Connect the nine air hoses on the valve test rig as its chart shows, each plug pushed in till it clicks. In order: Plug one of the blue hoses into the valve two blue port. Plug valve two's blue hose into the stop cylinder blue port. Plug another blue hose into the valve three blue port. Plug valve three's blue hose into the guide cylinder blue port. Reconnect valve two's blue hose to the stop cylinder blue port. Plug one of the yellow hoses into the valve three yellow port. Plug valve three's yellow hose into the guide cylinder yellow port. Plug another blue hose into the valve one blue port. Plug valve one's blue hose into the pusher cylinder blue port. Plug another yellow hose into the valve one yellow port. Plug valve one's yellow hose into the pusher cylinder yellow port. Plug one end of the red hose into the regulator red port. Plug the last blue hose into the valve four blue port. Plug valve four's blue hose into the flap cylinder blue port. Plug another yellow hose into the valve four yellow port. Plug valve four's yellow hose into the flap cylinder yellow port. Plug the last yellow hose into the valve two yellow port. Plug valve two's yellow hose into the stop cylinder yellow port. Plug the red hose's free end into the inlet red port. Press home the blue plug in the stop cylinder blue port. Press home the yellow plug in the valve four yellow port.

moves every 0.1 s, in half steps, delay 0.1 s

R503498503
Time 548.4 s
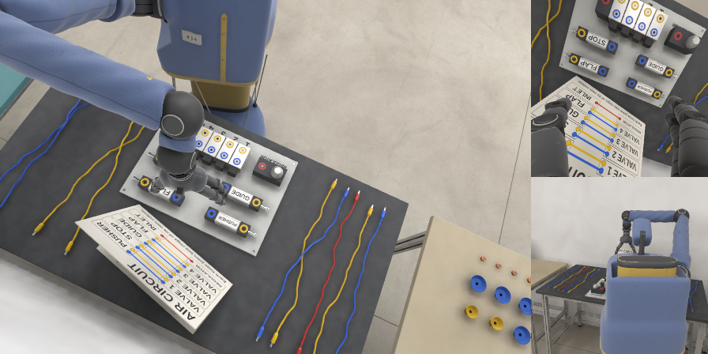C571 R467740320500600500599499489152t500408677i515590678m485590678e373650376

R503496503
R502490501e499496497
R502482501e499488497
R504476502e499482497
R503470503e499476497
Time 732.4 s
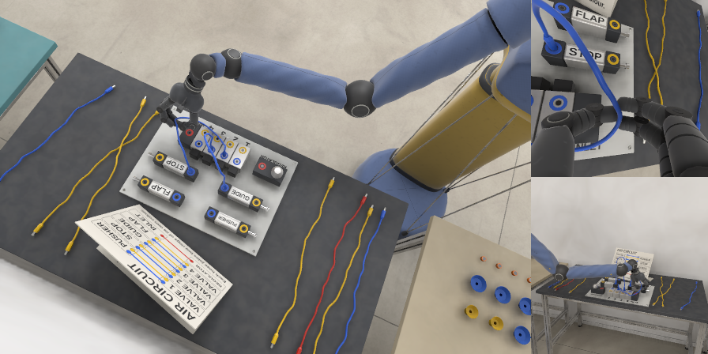C571 R446783396458586472415473546000t500491657i515505659m485505659e601746400

R521414485501522492500
R522416474501524492500
R525420467501526492500
R528426460499526491500i500497499
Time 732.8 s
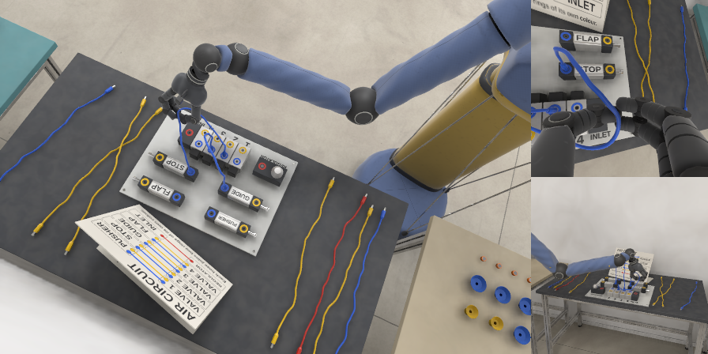C571 R451766392458588479422477559000t500492657i515504659m485504659e602746396

R532428455499526491500
R536434450501524492500m500498499
R540438447501522492500
R543444444500518494500
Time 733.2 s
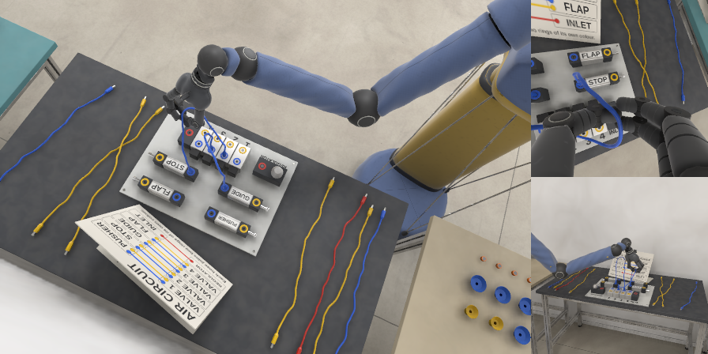C571 R457753383460591487433481572000t500492657i515504659m485504659e602747395

R543450444500514496500
R539458449
R533464458499502497500e499494476
R527472468e499494476
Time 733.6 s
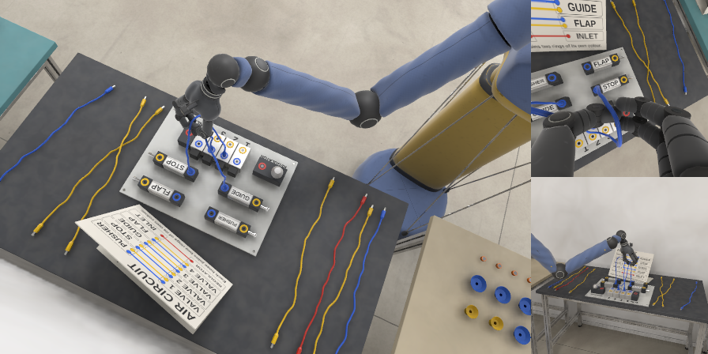C571 R465744372461592491439482577000t500491657i515504659m485504659e604747393

R521478476t500503499e498496484
R514486488e497496492
Re495494496
R504494500i500497499m500498499
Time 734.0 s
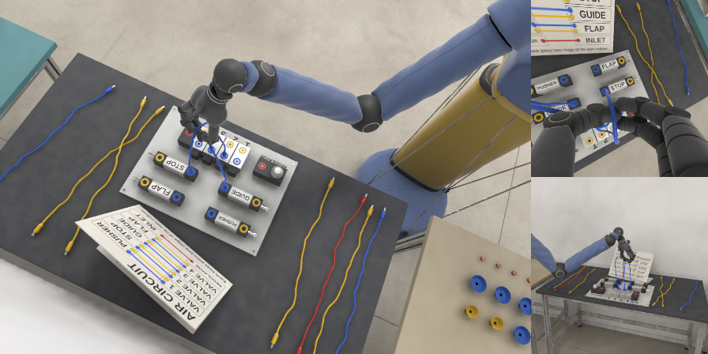C571 R468741368462592490439483577000t500491658i515504659m485504659e604747391

hold
hold
hold
Rm500497499
hold
hold
Ri500497498
Rt500504498
hold
hold
hold
Ri500496498
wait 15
R495488485
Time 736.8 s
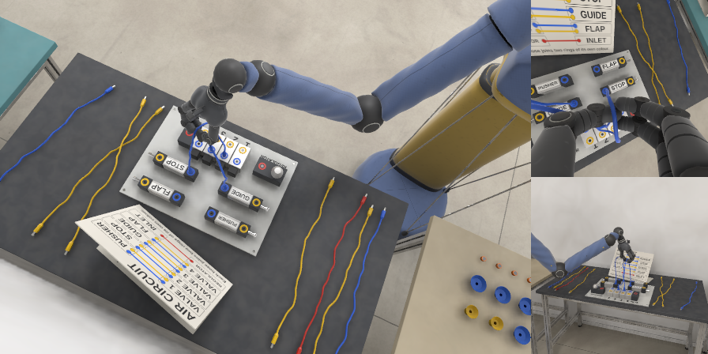C571 R468741367462592490439483577000t500492658i515503659m485503659e604747391

R489482469
R486478461
R487480464i500497499
R491482479t500497499i500505500m500505500
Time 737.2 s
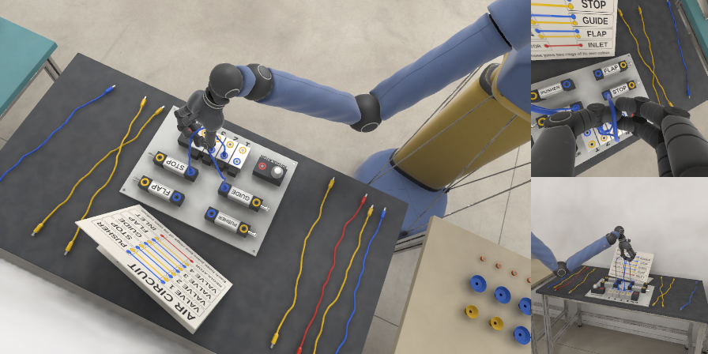C571 R465739361463592491439483577000t500491658i515503660m485503660e600744390

Rt500485502i500519501m500519501
Rt500478500i500525501m500525501
R506488500t500479499i500521500m500521500
Rt500484498i500514500m500514500
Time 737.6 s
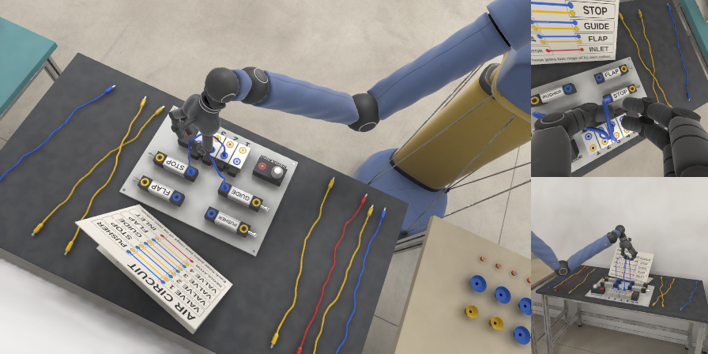C571 R464738360462592491439483577027t500473661i515522661m485522660e600743389

Rt500490498
Rt500495497i500504500m500504500
R506490502
R510478502t500501498
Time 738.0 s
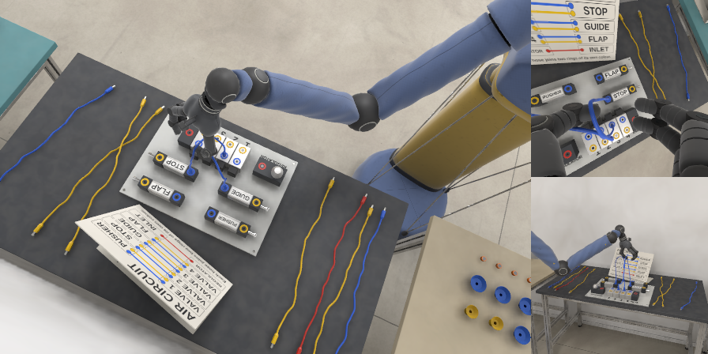C571 R464738359462592491439482577050t500459659i515532660m485532660e600743390

R516464504t500503499
R523444507t500504499
R531428513t500505498
R536430513t500505499e490486472
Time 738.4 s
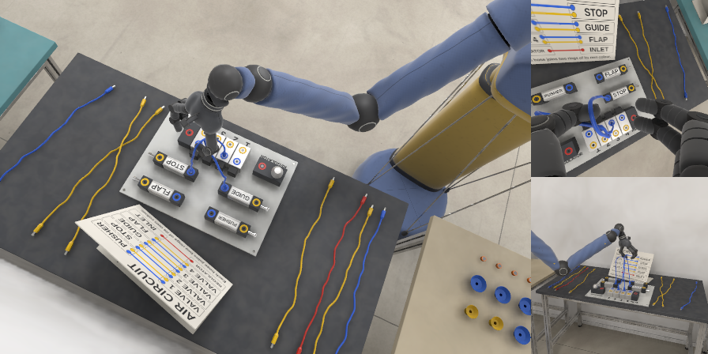C571 R467731361461592491439482577048t500462659i515532660m485532660e599742388

R532446511e492488477
R519468506t500504500e492490488
Re493492497
Rt500503499
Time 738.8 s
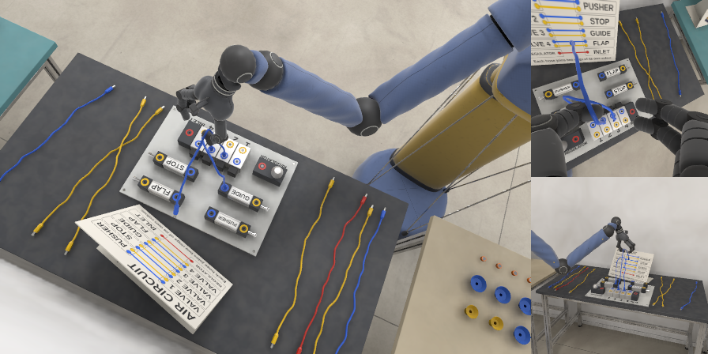C571 R472722362461592490439483577045t500465659i515532660m485532660e599742385

hold
R506492500
hold
Rt500501499
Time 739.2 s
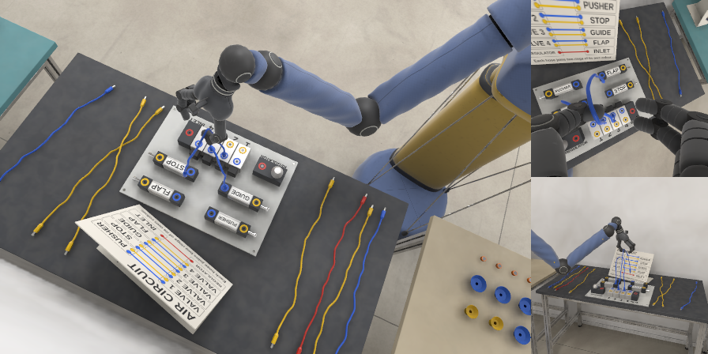C571 R472722362462592490439483577044t500466659i515532660m485532660e599741385

hold
hold
hold
hold
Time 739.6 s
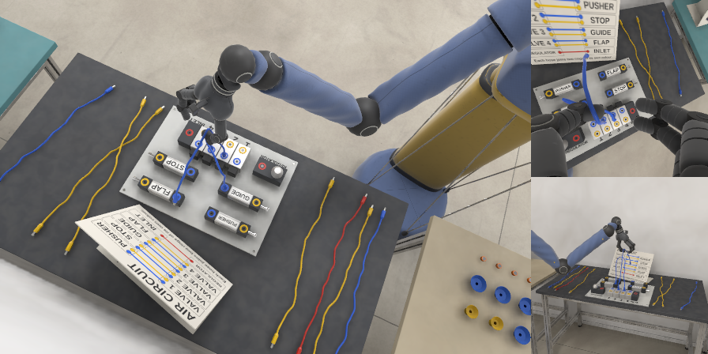C571 R472722362462592490439483577044t500466659i515532660m485532660e599741385

hold
hold
hold
hold
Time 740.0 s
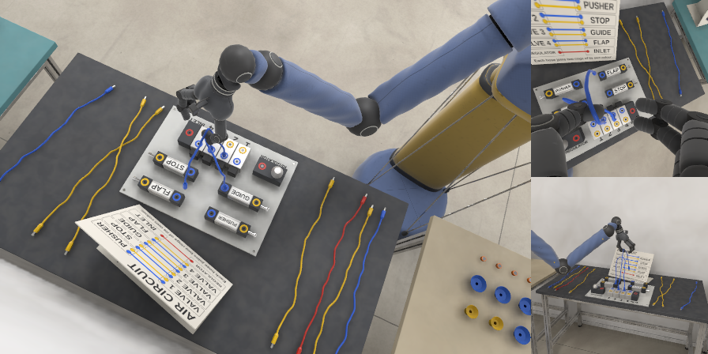C571 R472722362462592490439483577044t500466659i515532660m485532660e599741385

Rt500500499
Rt500500499
Rt500500499
Rt500501500
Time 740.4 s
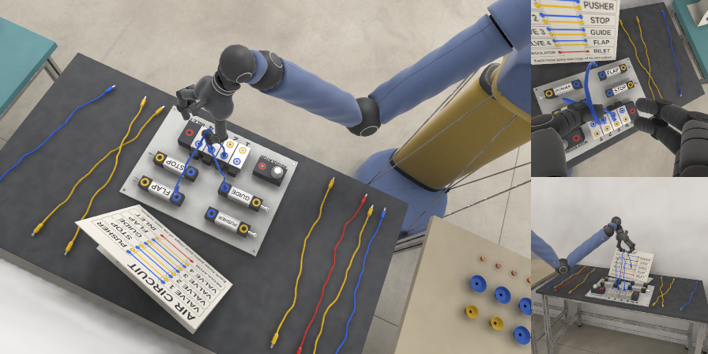C571 R472722362462592490439483577044t500466659i515532660m485532660e599741385

Rt500501500
hold
hold
hold
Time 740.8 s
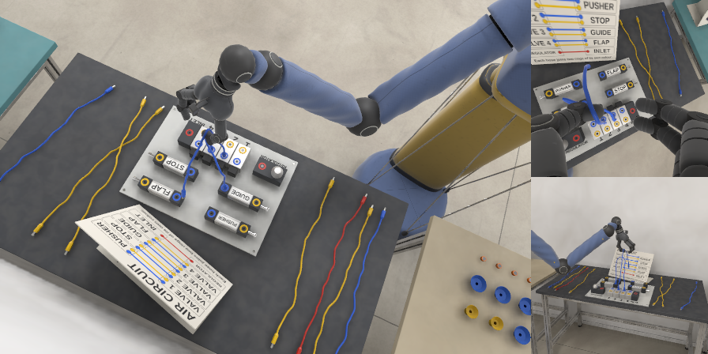C571 R472722362462592490439483577044t500466660i515532660m485532660e599741385

hold
hold
hold
hold
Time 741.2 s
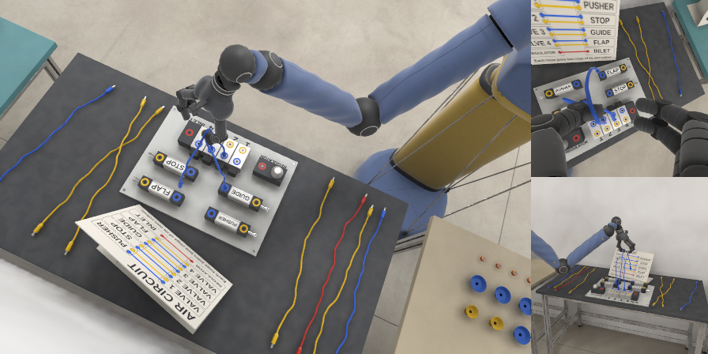C571 R472722362462592490439483577044t500466660i515532660m485532660e599741385

hold
Rt500501499
hold
hold
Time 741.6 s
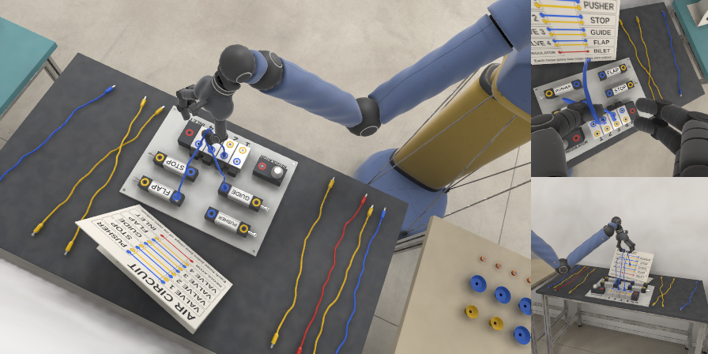C571 R472722362462592490439483577044t500466660i515532660m485532660e599741385

hold
hold
hold
hold
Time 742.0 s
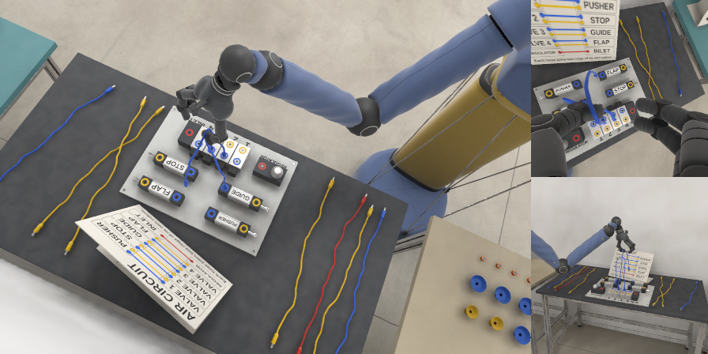C571 R472722362462592490439483577044t500466660i515532660m485532660e599741385

hold
hold
hold
hold
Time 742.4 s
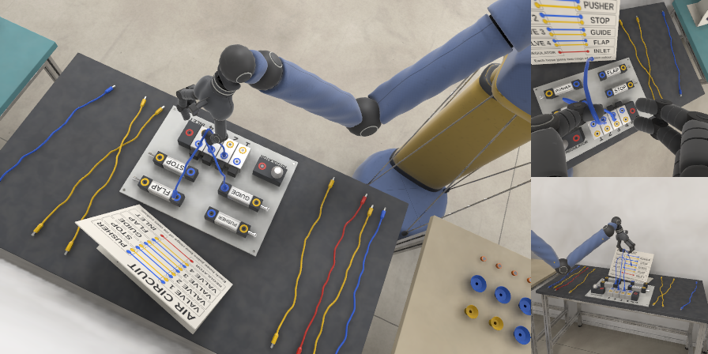C571 R472722362462592490439483577044t500466660i515532660m485532660e599741385

hold
hold
hold
hold
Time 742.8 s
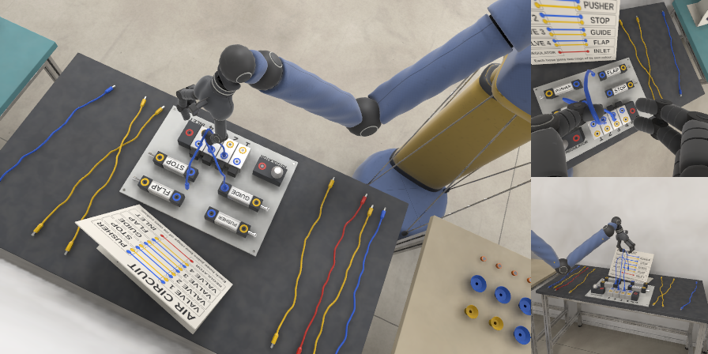C571 R472722362462592490439483577044t500466660i515532660m485532660e599741385

hold
hold
hold
hold
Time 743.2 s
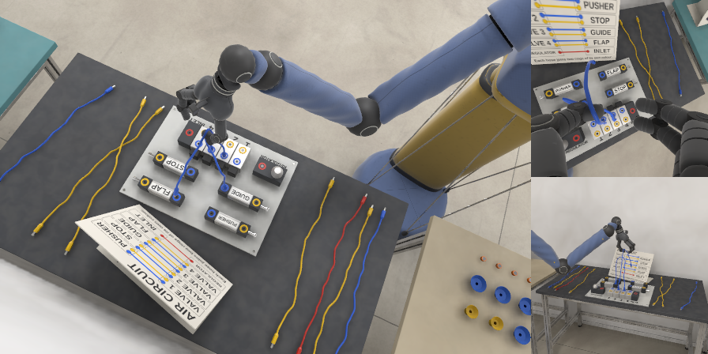C571 R472722362462592490439483577044t500466660i515532660m485532660e599741385

hold
hold
Rt500501498
hold
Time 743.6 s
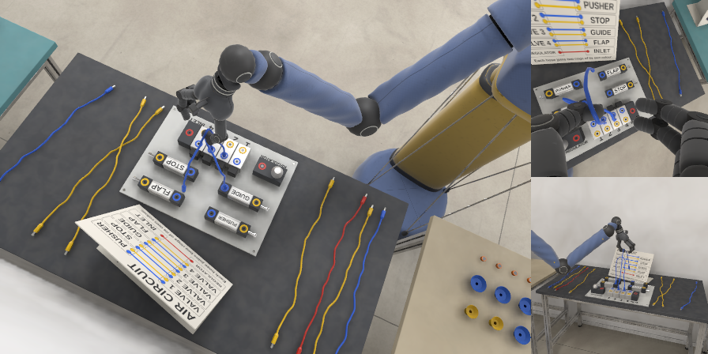C571 R472722362462592490439483577044t500466660i515532660m485532660e599741385

hold
Rt500501499
hold
hold
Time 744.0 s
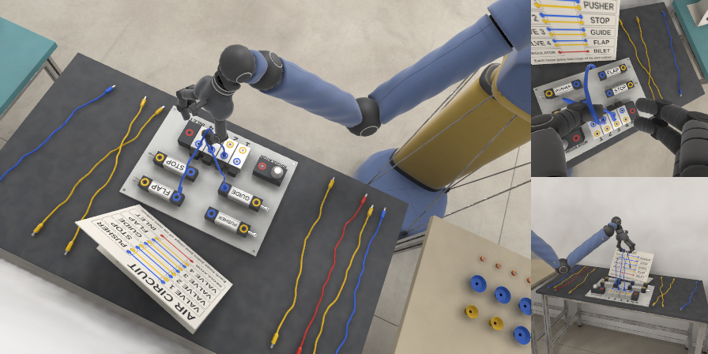C571 R472722362462592490439483577044t500466659i515532660m485532660e599741385

hold
hold
hold
Rt500501500
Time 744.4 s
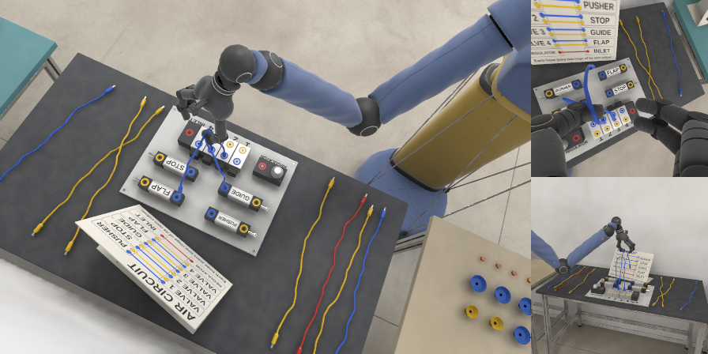C571 R472722362462592490439483577044t500466659i515532660m485532660e599741385

hold
hold
hold
hold
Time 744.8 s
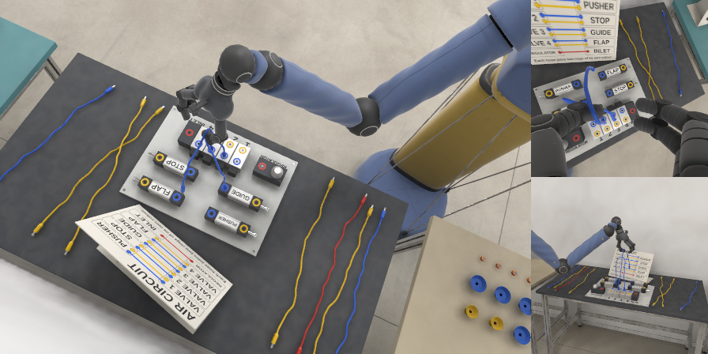C571 R472722362462592490439483577044t500466660i515532660m485532660e599741385

hold
hold
hold
hold
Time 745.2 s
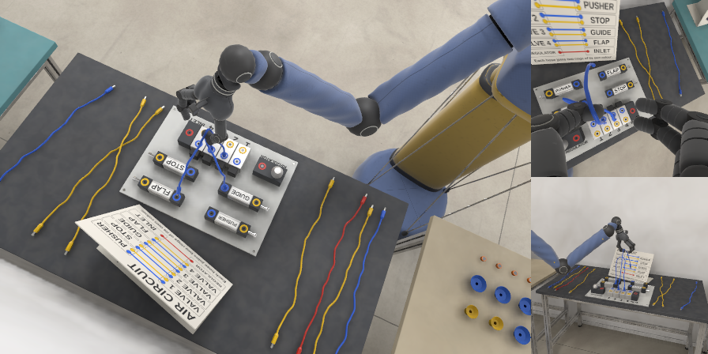C571 R472722362462592490439483577044t500466660i515532660m485532660e599741385

hold
hold
hold
hold
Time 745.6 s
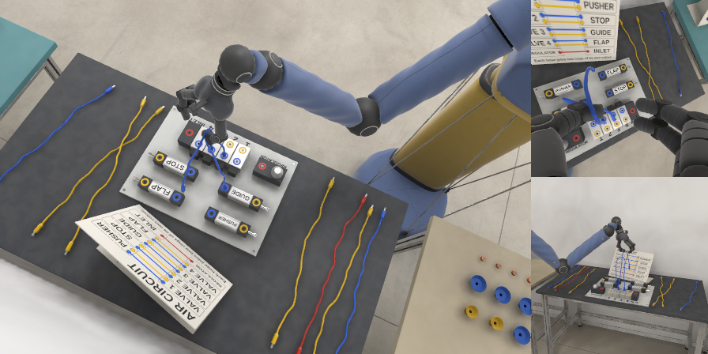C571 R472722362462592490439483577044t500466660i515532660m485532660e599741385

hold
hold
hold
hold
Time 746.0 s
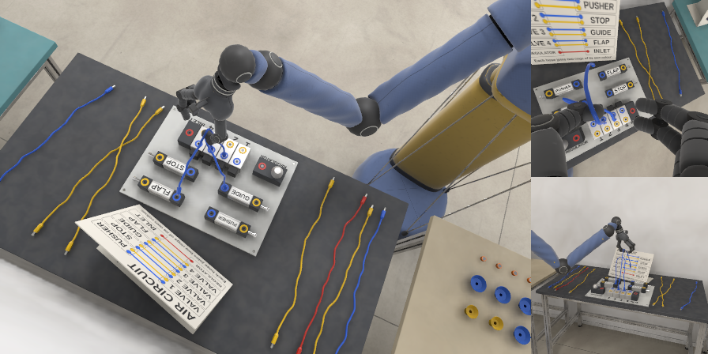C571 R472722362462592490439483577044t500466660i515532660m485532660e599741385

hold
hold
hold
hold
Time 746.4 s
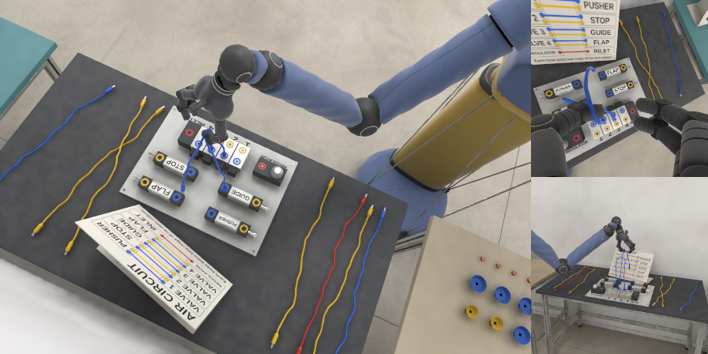C571 R472722362462592490439483577044t500466660i515532660m485532660e599741385

hold
hold
hold
hold
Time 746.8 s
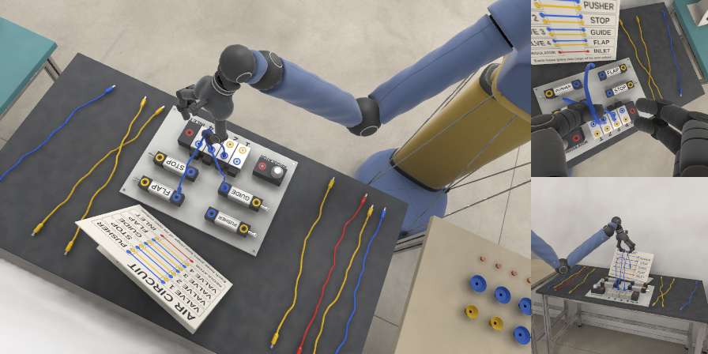C571 R472722362462592490439483577044t500466660i515532660m485532660e599741385

hold
hold
R509502495t500507499i500495500m500495500
R514512488i500489500m500489500
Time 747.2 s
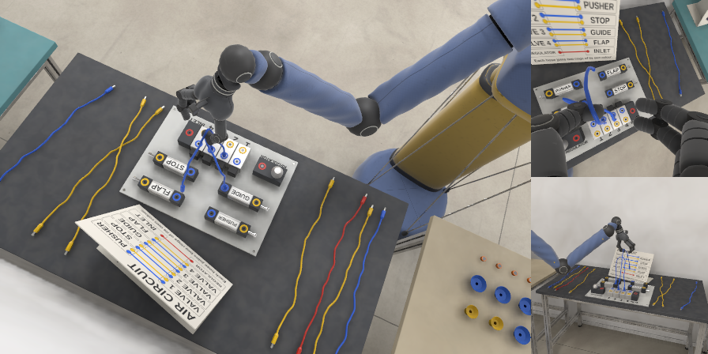C571 R472722362462592490439483577044t500466660i515532660m485532660e599742385

R515518485i500494500
R514516487t500504499i500495500m500495500
R510508491i500497500m500498500
Rt500502500m500499500
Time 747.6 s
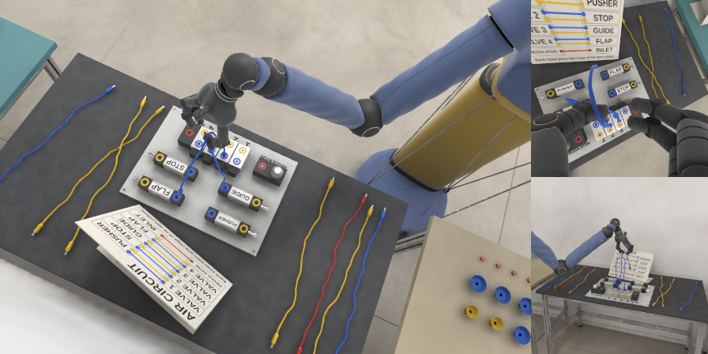C571 R474726359462592490439483577028t500473659i515524660m485523660e602744385

Rt500503500
Rt500500499i500498499m500498499
Rt500502498i500497499m500497499
Rt500505500i500495500m500495500
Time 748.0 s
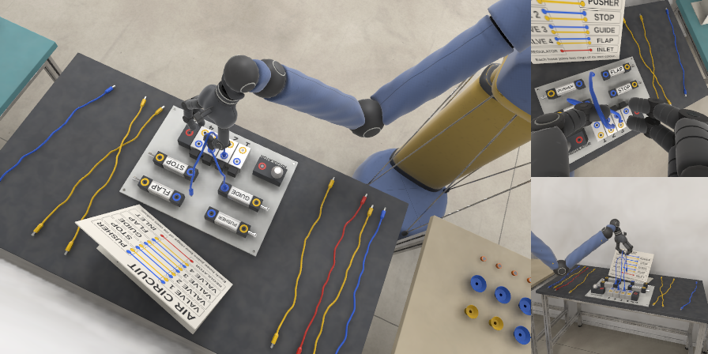C571 R474727359462592490439483577024t500475659i515521660m485521660e602744385

hold
Rt500504501i500496501m500496501
Rt500504500i500495500m500495500
Rt500504500i500495500m500495500
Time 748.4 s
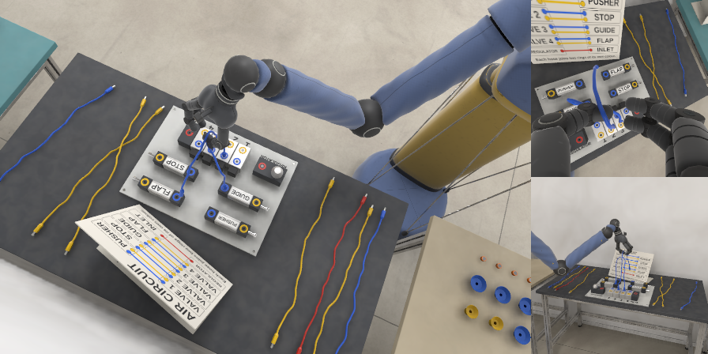C571 R474727359462592490439483577014t500480659i515517660m485516660e602744385

Rt500504500i500495500m500495500
Rt500505499i500495500m500495500
Rt500505499i500495500m500495500
Rt500505499i500495500m500495500
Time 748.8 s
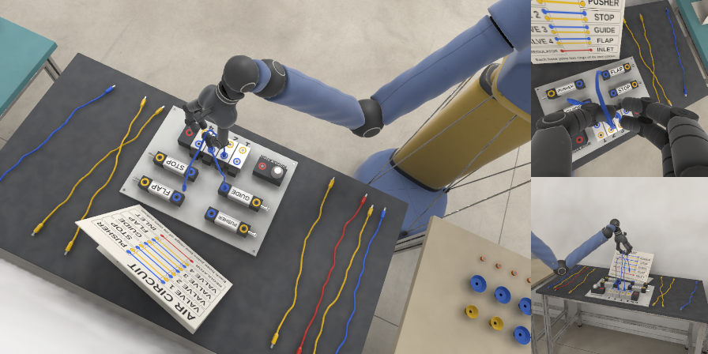C571 R474727359462592490439483577003t500485659i515511660m485510660e602744385

Rt500505500i500495500m500495500
R502496501500502500500t500505500i500495500m500495500
R492496503498510499500t500505500i500496500m500496500
R481498505494518498500t500505500
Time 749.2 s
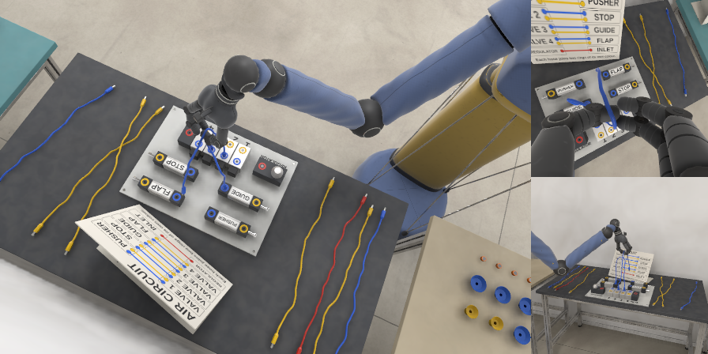C571 R474727359462592491440483578000t500490659i515505661m485505660e601744386

R468502508493528497500t500505499
R459504509491534496500t500502497i500497498m500497498
R457504510488536497500t500504496i500495497m500495497
R459504511488536497500
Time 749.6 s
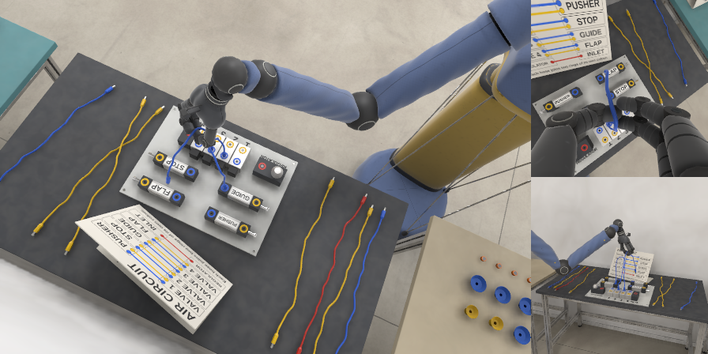C571 R466728361463593493457489590000t500492659i515504661m485504661e595740392

R456508516489536495500
R449510522491536496500
R444520531490536498500
R442528539492534499500
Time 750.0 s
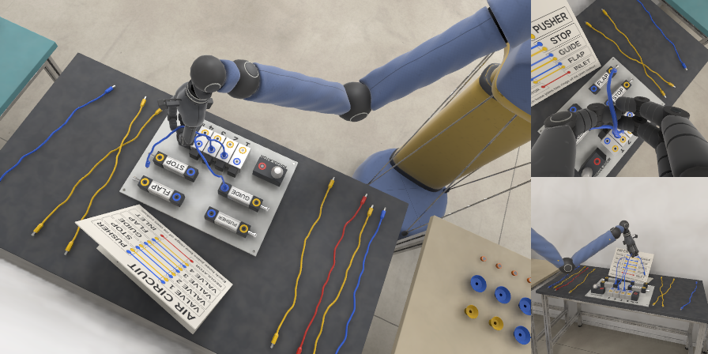C571 R456731365466594496482497598000t500492659i515503660m485503660e588734397

R441536547492530499500
R442540549494526500500
R447546549497522501500
R450548546499518502500
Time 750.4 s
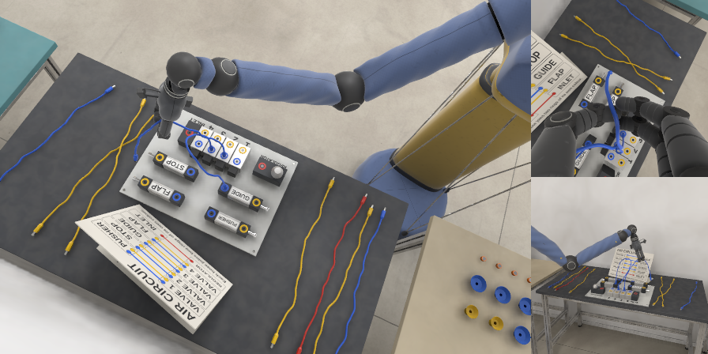C571 R443740374467594499503503600000t500492659i515503660m485503660e582729402

R452554543499516502500
R453558539497516501500
R455566535498516499500
R459570530500512500500
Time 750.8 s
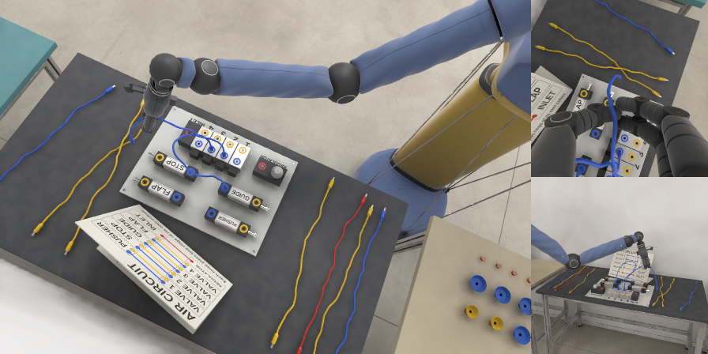C571 R432753383468595501516504599000t500492659i515503660m485503660e577724404

R464572524502510501500e473466508
R469578517502508501500e472464505
R472580514501504498500
R479582509
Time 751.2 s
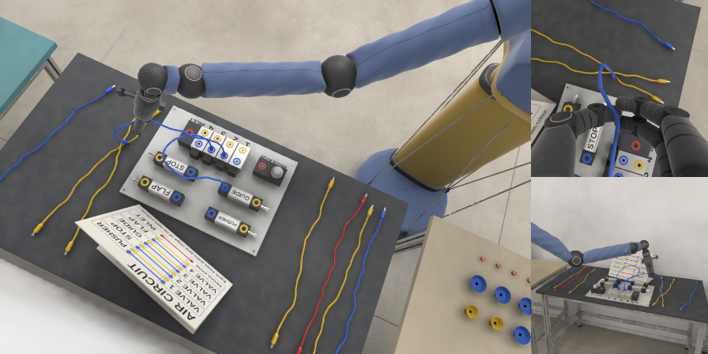C571 R423770388470595505523502597000t500492659i515503660m485503660e572717405

R485584505500498500500
R488582502500498500500
R493574501
R498560499
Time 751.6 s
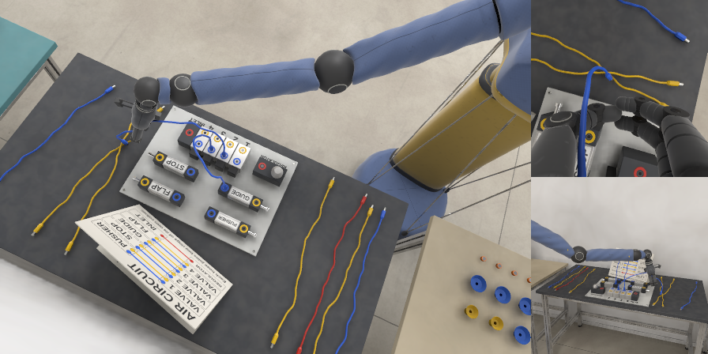C571 R419788390472596505523502597000t500492659i515503660m485503660e567709403

R503546497
R504530500
R506512500
hold
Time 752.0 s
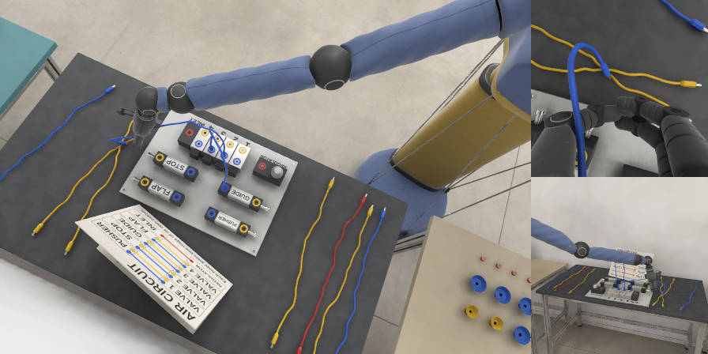C571 R417798390472596505523502597000t500492659i515503660m485503660e564704402

hold
hold
hold
hold
